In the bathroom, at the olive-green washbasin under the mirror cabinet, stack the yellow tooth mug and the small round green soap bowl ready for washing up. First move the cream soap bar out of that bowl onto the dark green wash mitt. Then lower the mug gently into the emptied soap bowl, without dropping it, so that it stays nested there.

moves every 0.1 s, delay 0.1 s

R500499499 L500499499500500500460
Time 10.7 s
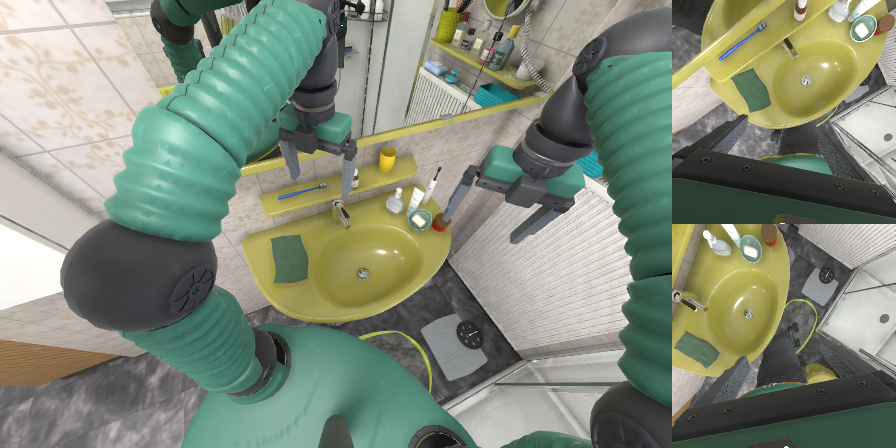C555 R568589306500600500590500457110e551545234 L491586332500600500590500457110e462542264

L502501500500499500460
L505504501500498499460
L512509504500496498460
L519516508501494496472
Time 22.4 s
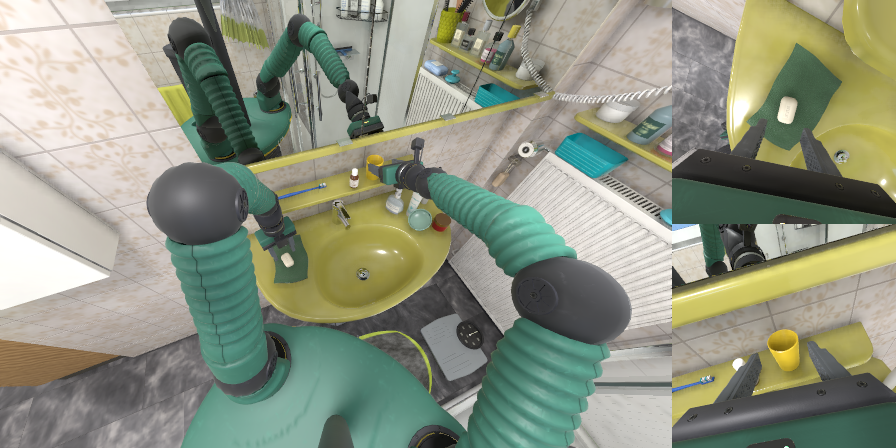C555 R538625395476550583596500527073e564564264 L455675339500600500583499556054e462549286

hold
R501498498
L500499499
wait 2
R501497498 L501499499
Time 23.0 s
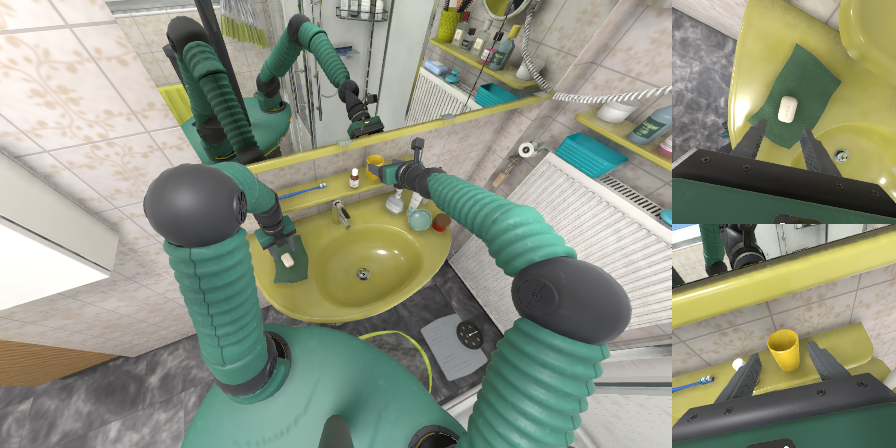C555 R538625395476550583596500527073e564564264 L455674338500600500583500556054e462548285

R501497497 L502499499
R501497497
L501498498
hold
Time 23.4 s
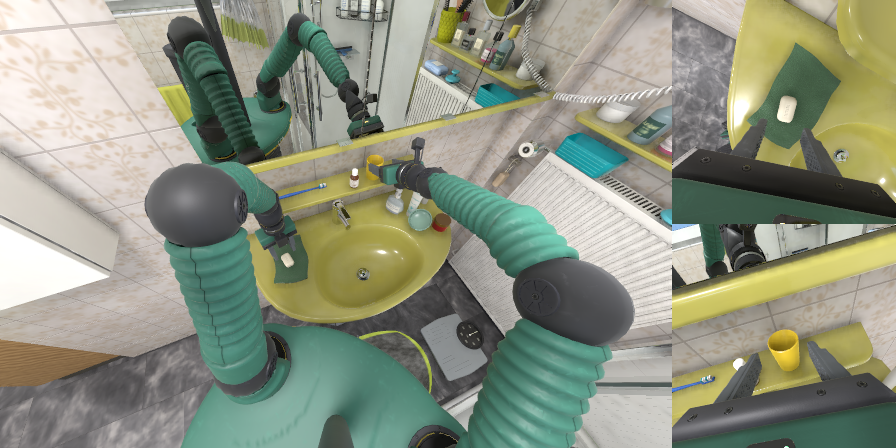C555 R538624394476550583596500527073e564564264 L455674338500600500583500556054e462548285

hold
R500500501
R498503505
R496508511
R495511517
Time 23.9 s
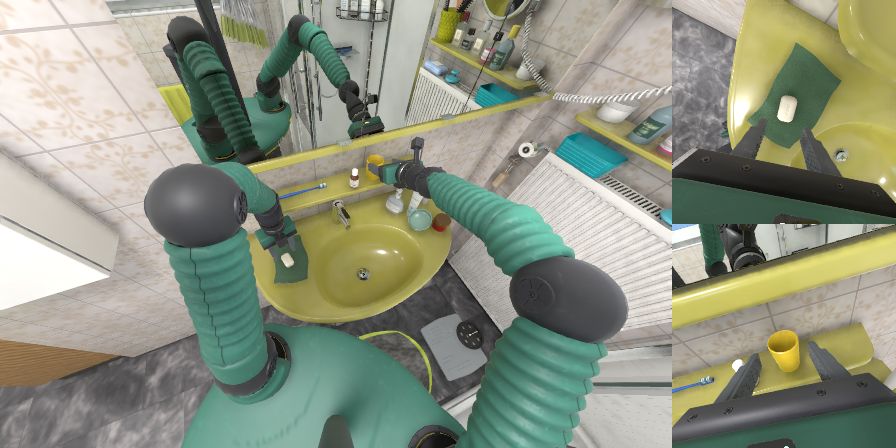C555 R538625396476550583596500527073e563565265 L455674338500600500583500556054e462548285

R494512521
R494512521
R495510517
R496507513
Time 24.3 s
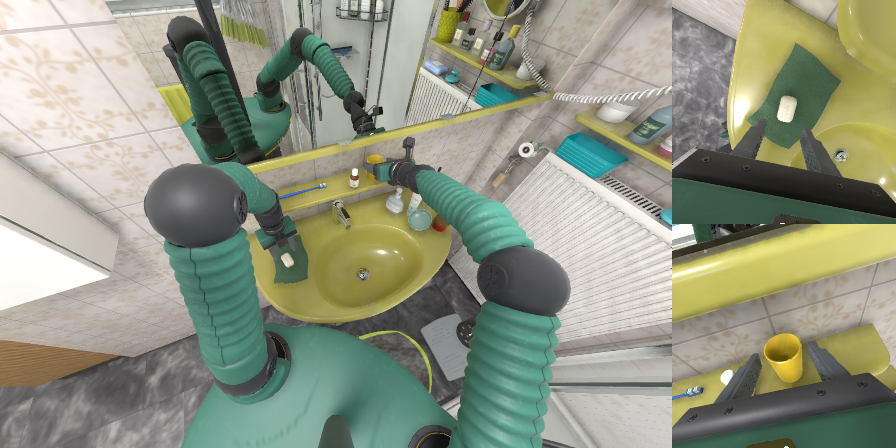C555 R535631404476550583596500528073e559572273 L455674338500600500583500556054e462548285

R498504509
R499502505
R499500502
hold
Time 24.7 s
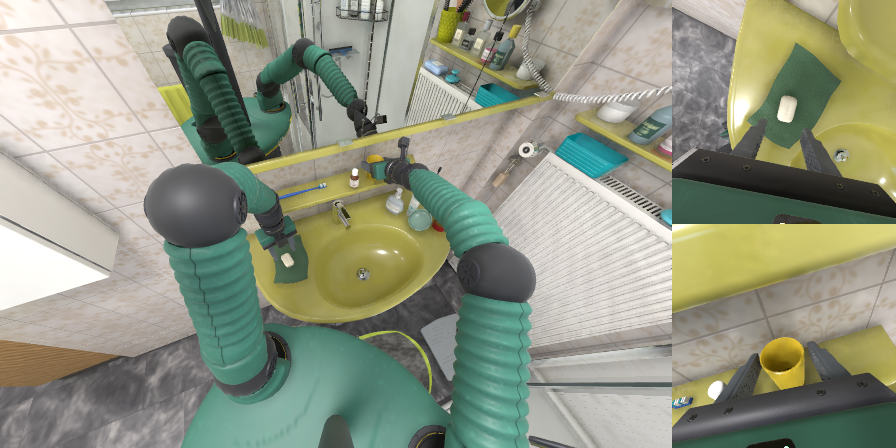C555 R534634409476550583596500528073e557578277 L455674338500600500583500556054e462548285

hold
hold
R501498498500500500495
hold
R501498498500500500495
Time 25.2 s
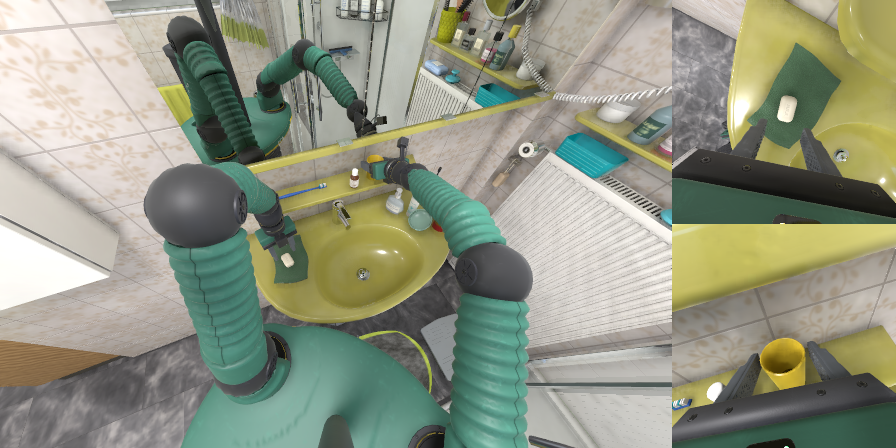C555 R534634410476550583596500527070e557578277 L455674338500600500583500556054e462548285

hold
R501498498500500500495
hold
R500498499500500500495
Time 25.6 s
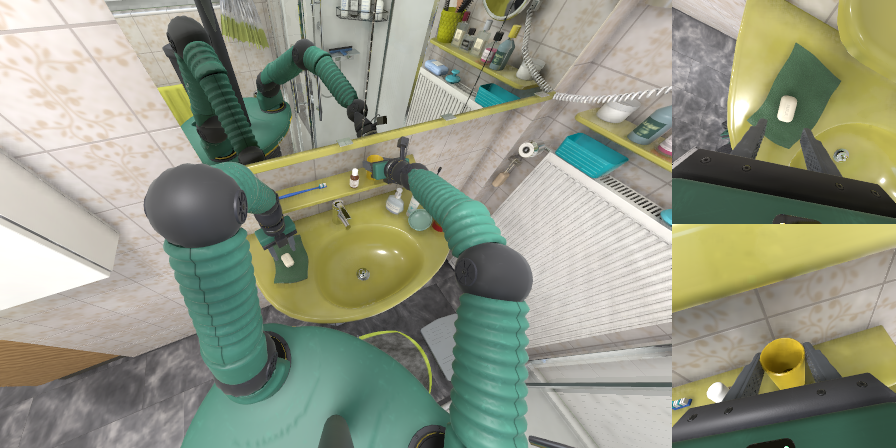C555 R534634410476550583596500527060e556578277 L455674338500600500583500556054e462548285

hold
hold
hold
R501496497500500500495
R501492496
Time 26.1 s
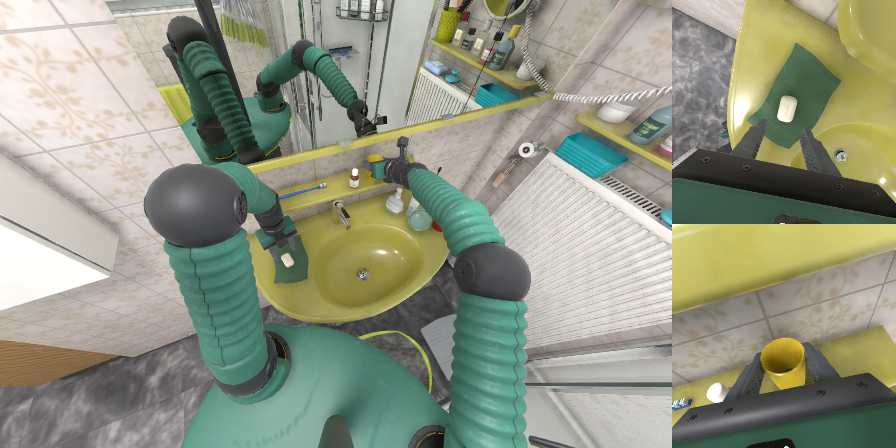C555 R534634410476550583596500527058e556578277 L455674338500600500583500556054e462548285

R503489491
R505490482501499499500
R509493471501498498500
R512496461501497496500
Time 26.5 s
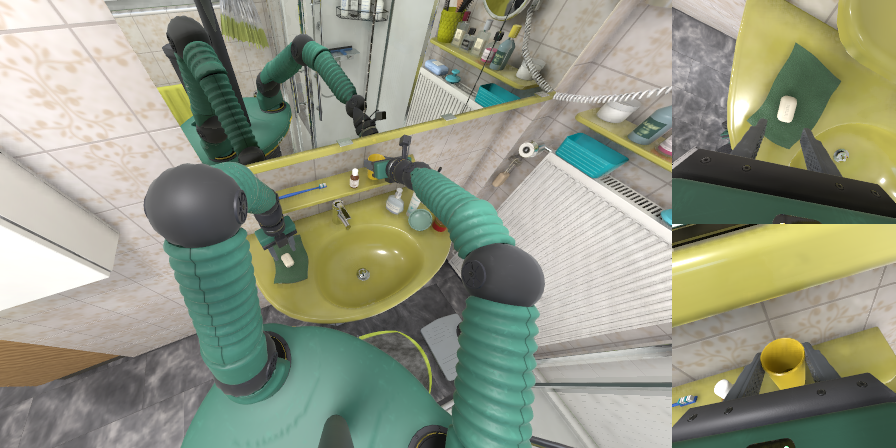C555 R535631406476550583596499528058e558574274 L455674338500600500583500556054e462548284

R516502455502496494500
R521509455503494493500
R526517463504491491500
R531526475505489489500
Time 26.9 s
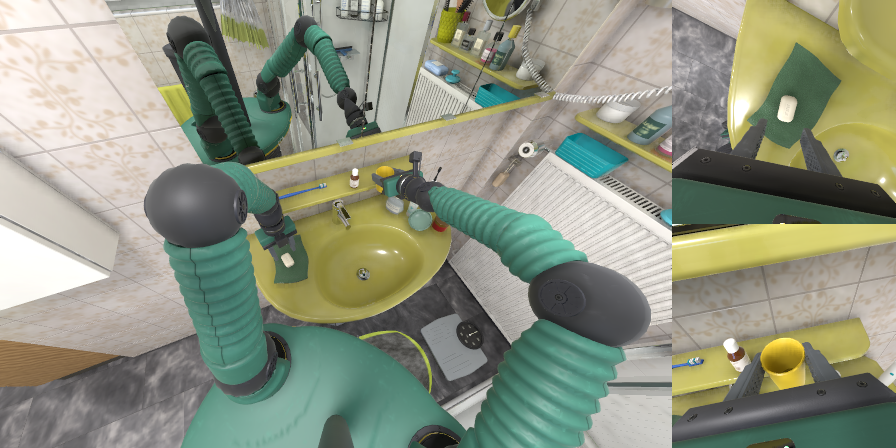C555 R541633389476549584594490532058e574566262 L455674338501600500583500556054e462548285

R533532485506489487500
R533534489506489487500
R533535489506489487500
R534535488506489487500
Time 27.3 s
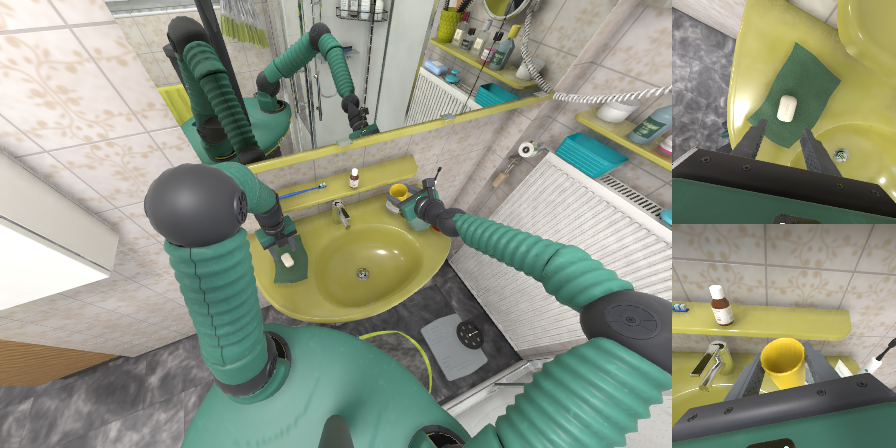C555 R554646382472548583585471545058e594577258 L455674338500600500583500556054e462548285

R533536490506490488500
R532537493505491489500
R528536498504494491500
R521531503502496495500
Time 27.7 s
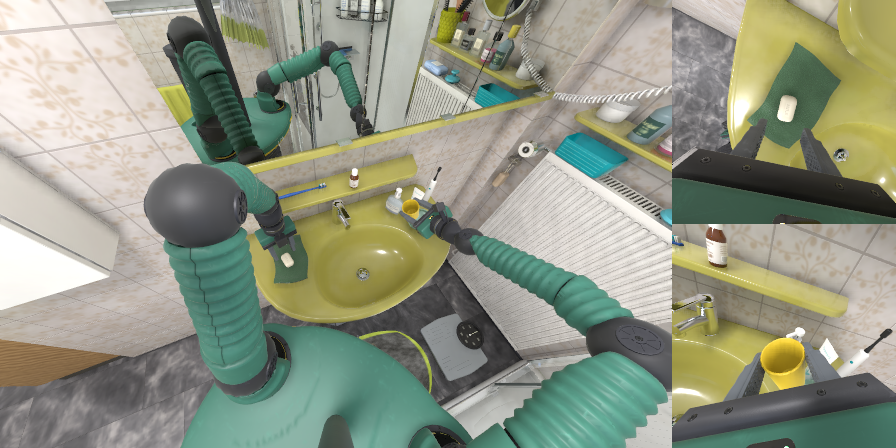C555 R568662378468546583570452553058e608596254 L455674338500600500583500556054e461548285

R514524505501498497500
R508515504
R503507502
hold
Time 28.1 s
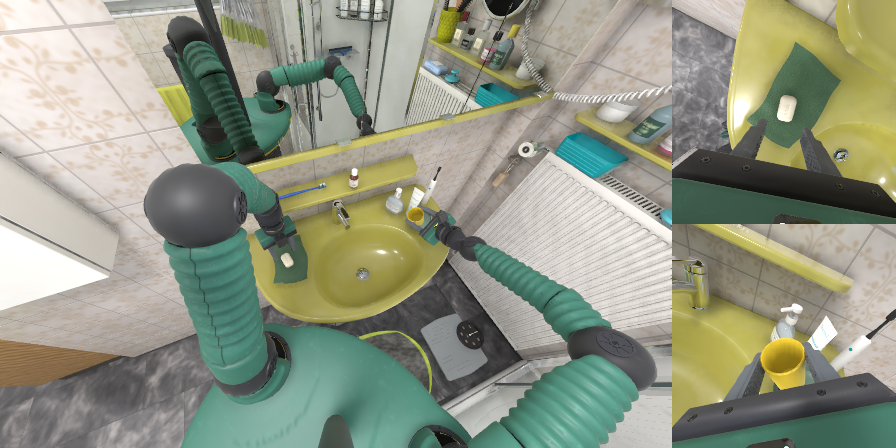C555 R575673380467546582565448555058e612608254 L455674338500600500583500556054e461548285

hold
R500498499
hold
hold
hold
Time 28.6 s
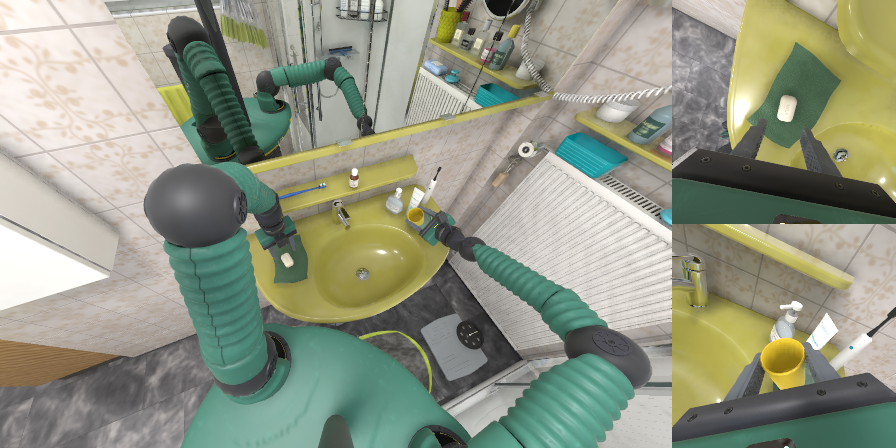C555 R575674380468546582565448555058e612609254 L455674338500600500583500556054e461548285

R499497500
hold
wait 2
R500499499
R501501500501499500500
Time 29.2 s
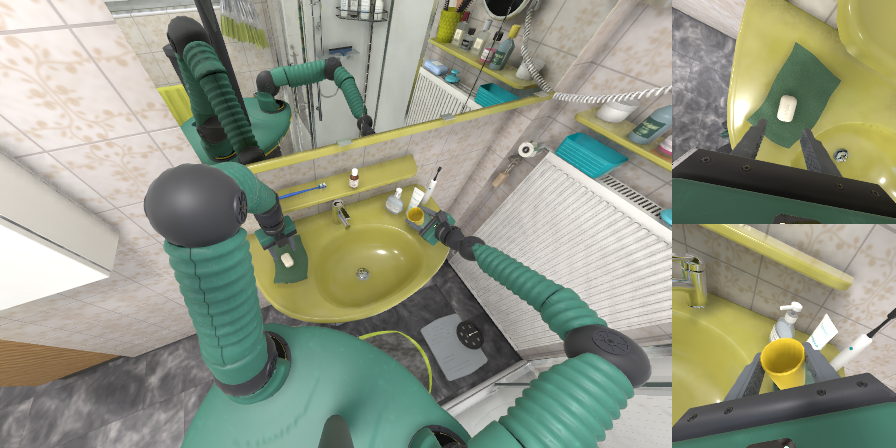C555 R575674381468546582565448555058e612609254 L455674338500600500583500556054e461548285

R502502500
R503503500
R503503500
R502502501501499500500
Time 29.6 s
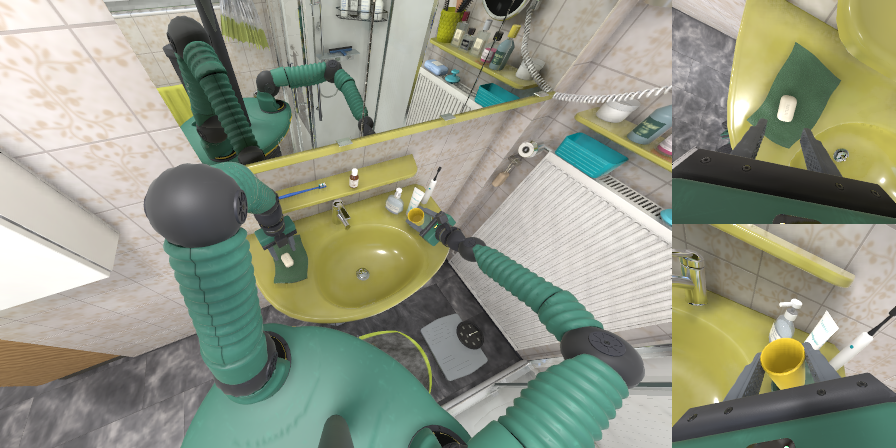C555 R576675381467546582565447555058e612612254 L455674338500600500583500556054e461548285

R502502501
R502503500
R502503500
R502503500
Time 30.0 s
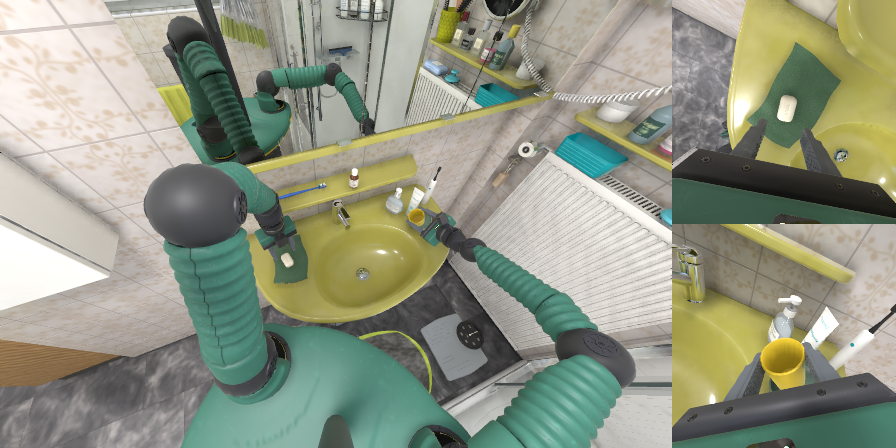C555 R577677382466545582564447555058e612615254 L455674338500600500583500556054e461548285

R501503500
R501503501
R502503501
R502503500
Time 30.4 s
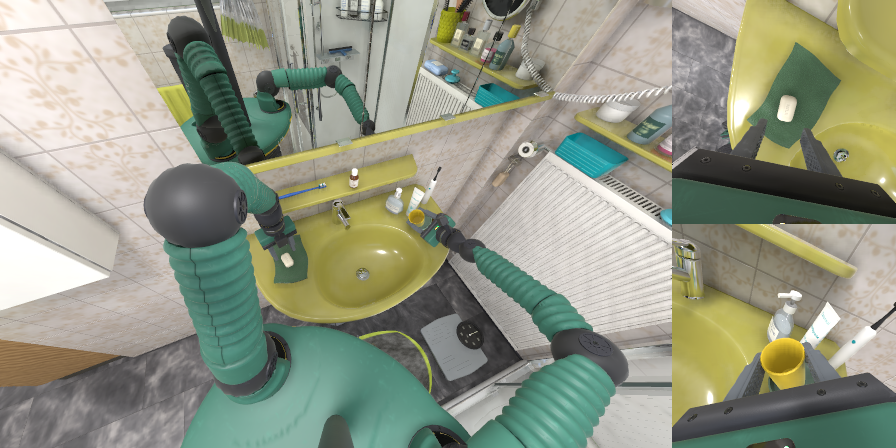C555 R578679382466545582564447556058e612617255 L455674338500600500583500556054e461548285

R501502499
R500501499
R500501499
R499501499
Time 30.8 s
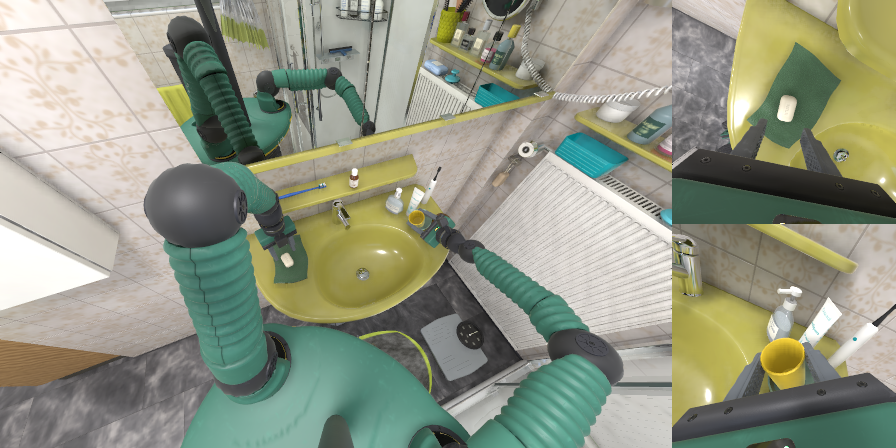C555 R579681383466545583564447555058e612619255 L455674338500600500583500556054e461548285

R500498499
hold
hold
hold
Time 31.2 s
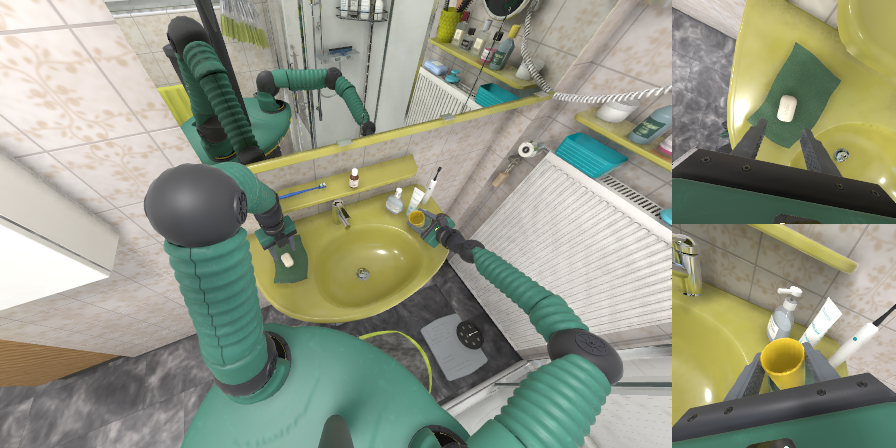C555 R579681383466545582564447555058e612619255 L455674338500600500583500556054e462548285

hold
hold
R499498499500500500510
R499498499500500500507
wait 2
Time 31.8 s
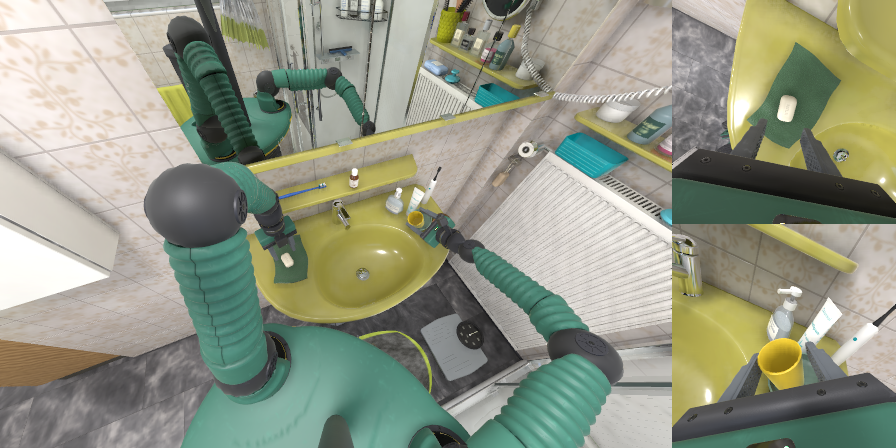C555 R579681383466545582564447556065e612619255 L455674338500600500583500556054e461548285

R500499499500500500519
hold
hold
hold
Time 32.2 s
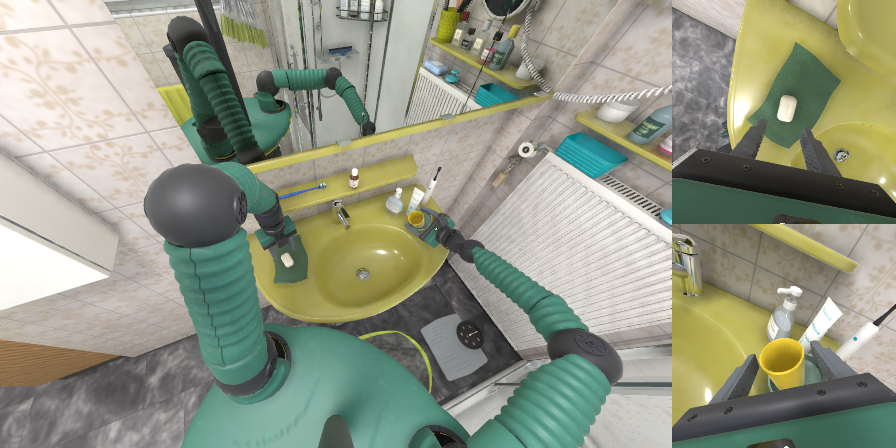C555 R579681383466545582564447556084e612619255 L455674338500600500583500556054e461548285

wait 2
R500496496
R501492492
R502487486
R503482482
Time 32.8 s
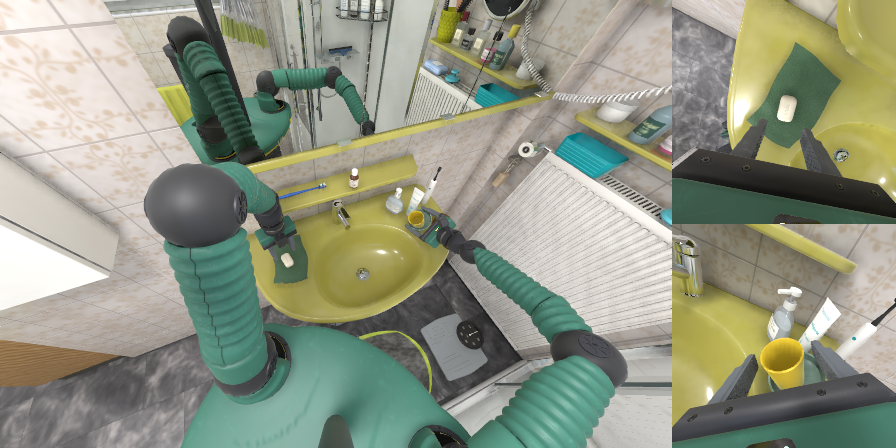C555 R579680381466545582564447556084e613618253 L455674338500600500583500556054e461548285

R504474480
R504467482
R504461488
R504458494
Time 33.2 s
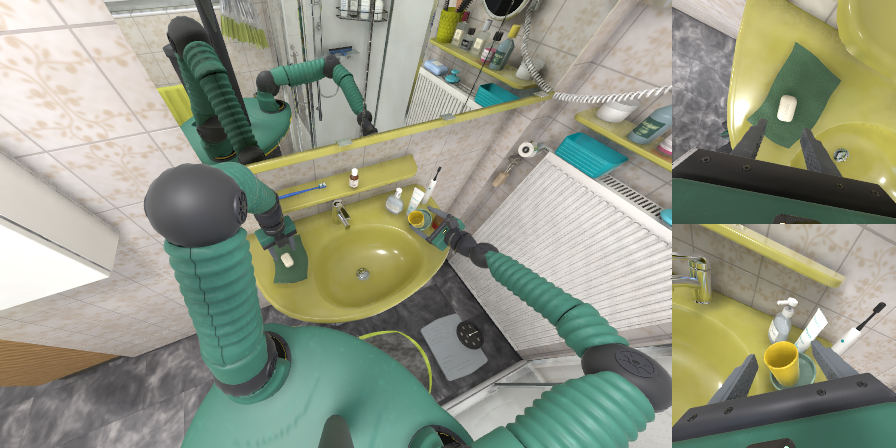C555 R581670374467545583564447555084e616608246 L455674338500600500583500556054e461548285

R503462498
R502469498
R502478499
R501486499
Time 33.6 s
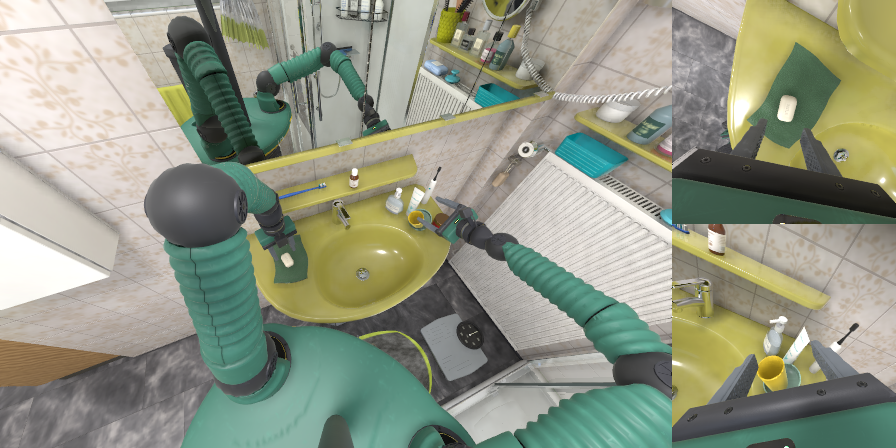C555 R582655373466545583564447555084e615597243 L455674338500600500583500556054e462548285

R500492499
hold
hold
hold
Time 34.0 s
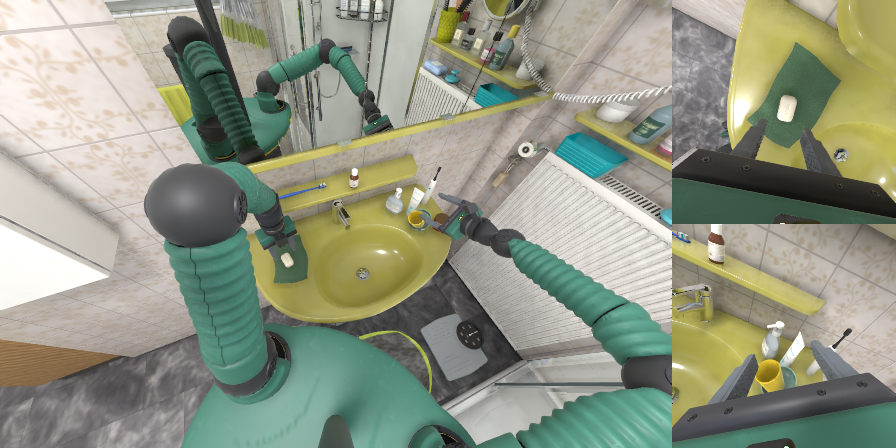C555 R583652372466545582564447556084e614595242 L455674338500600500583500556054e461548285

hold
hold
hold
hold
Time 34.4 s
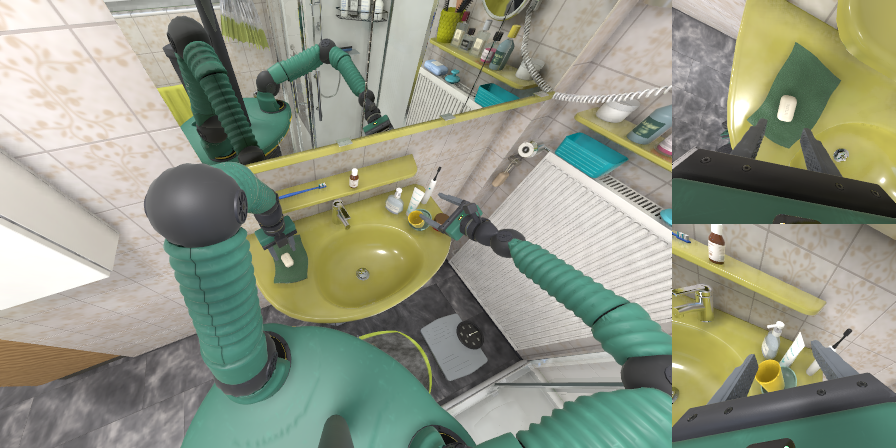C555 R583652372466545582564447555084e614595242 L455674338500600500583500556054e461548285

hold
hold
hold
hold
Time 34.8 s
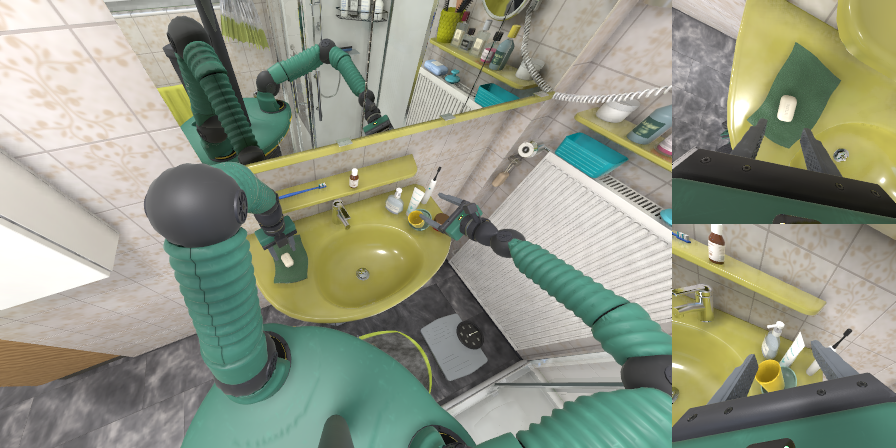C555 R583652372466545582564447555084e615595242 L455674338500600500583500556054e461548285

done
